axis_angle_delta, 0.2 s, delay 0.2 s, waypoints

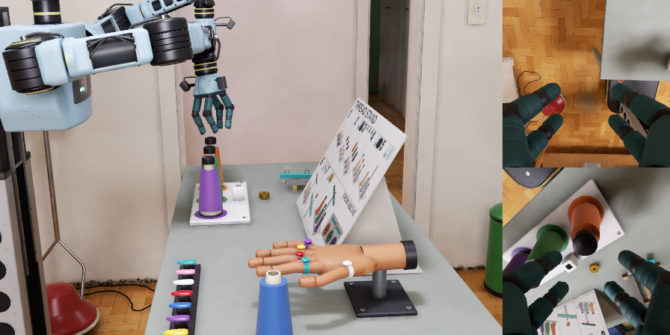R 432 79 183, 13 -10 -99, 60 80 -1, 55, tips 19 -32 132, 19 40 131, -19 27 131, -19 -27 131. L 409 422 310, 0 0 -100, 0 -100 0, 50, tips 19 33 131, 19 -33 131, -19 -33 131, -19 33 131. Base. Camera 443 -1504 510, 5 96 -27, 100 -6 -3

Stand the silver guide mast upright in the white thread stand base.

right position: -0.1 -0.1 2.2; rotation: -0.32 -0.77 0.55 0.9; gripper: 4.1; thumb: 0.0 0.3 0.0; index: 0.0 -1.0 0.0; middle: 0.0 0.1 0.0; ring: 0.0 -0.1 0.0
left position: -0.1 -0.1 0.0; rotation: 0.69 -0.73 0.06 0.2; thumb: 0.0 0.0 0.0; index: 0.0 0.0 0.0; middle: 0.0 0.0 0.0; ring: 0.0 0.0 0.0
base: 0.0 0.0 0.0
